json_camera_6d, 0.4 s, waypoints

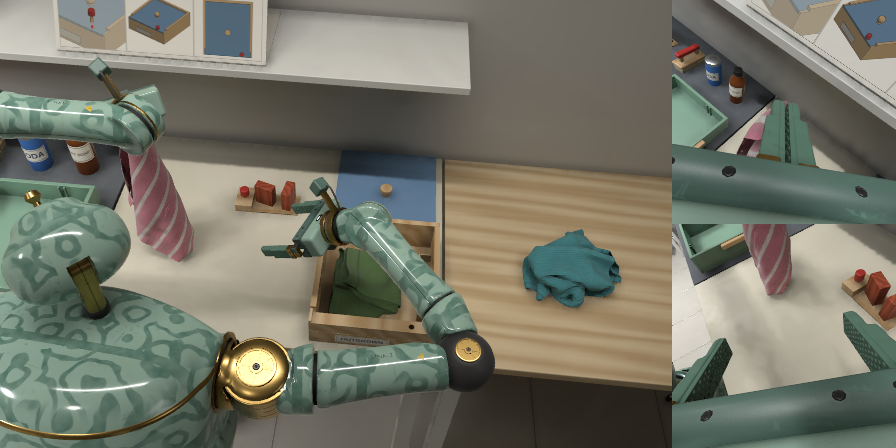R -101 10 1311, -77 4 64, 45 -69 57, 109. L -379 -226 1201, -35 -36 86, 91 -35 22, 2. Base. Camera 1213, 2 -64 -77
{"right": {"position": [-0.101, 0.010, 1.311], "rotation": [-0.463, -0.727, -0.508, 0.447, -0.686, 0.574], "gripper": 0.109}, "left": {"position": [-0.379, -0.226, 1.201], "rotation": [-0.219, -0.864, -0.453, 0.911, -0.347, 0.221], "gripper": 0.002}, "base": [0.000, 0.000, 0.000]}

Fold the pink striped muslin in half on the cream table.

{"right": {"position": [-0.101, 0.010, 1.311], "rotation": [-0.463, -0.727, -0.508, 0.447, -0.686, 0.574], "gripper": 0.109}, "left": {"position": [-0.382, -0.231, 1.203], "rotation": [-0.257, -0.838, -0.481, 0.841, -0.440, 0.316], "gripper": 0.000}, "base": [0.000, 0.000, 0.000]}
